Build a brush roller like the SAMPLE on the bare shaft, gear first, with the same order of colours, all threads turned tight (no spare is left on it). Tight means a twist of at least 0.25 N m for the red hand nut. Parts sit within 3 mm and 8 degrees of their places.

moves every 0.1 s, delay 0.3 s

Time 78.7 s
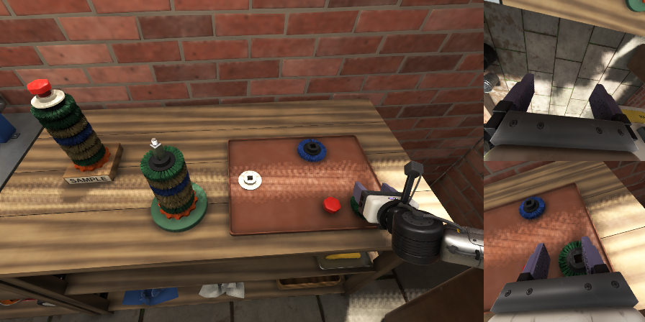C550 R582628333504550587600500495055e641571251 L397562265500600500600500507094e351553209

R500500500
hold
R500501499
R499507501
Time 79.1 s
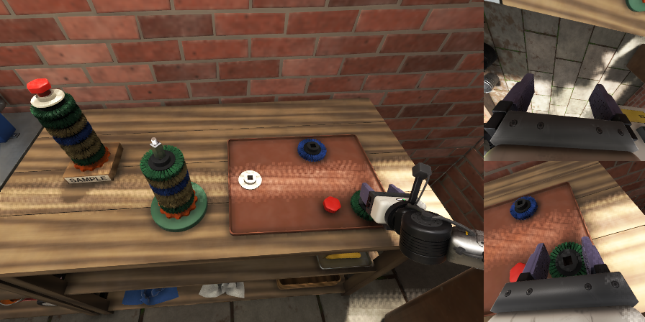C550 R584629333505550587600501494055e642572249 L397561266500600500600500507094e352553209

R499513502
R499516501
R499514500500500499460
R500510500500500499460
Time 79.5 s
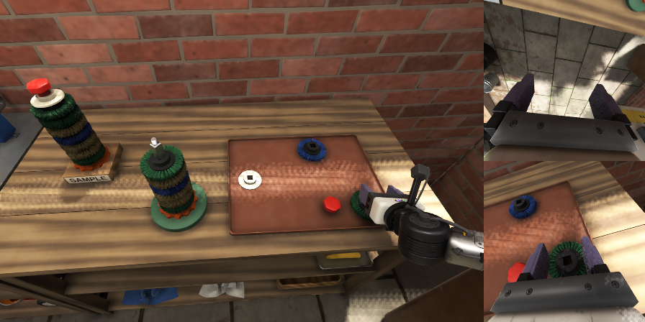C550 R584631334505550587600501494055e641573250 L397562266500600500600500507094e352553209

R500505501500500500460
hold
hold
R500500499500500500460
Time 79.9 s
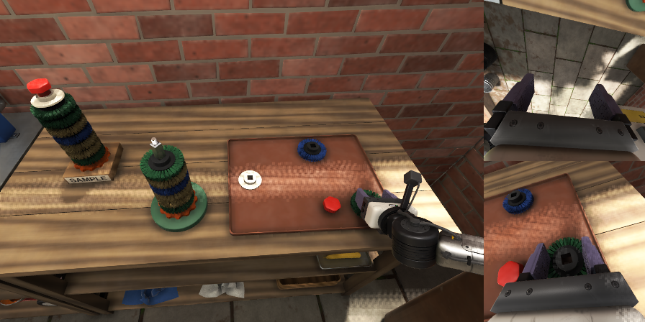C550 R584636334505550587600500494055e640575252 L397562266500600500600500507094e352553209

R500500499500500500461
hold
hold
hold
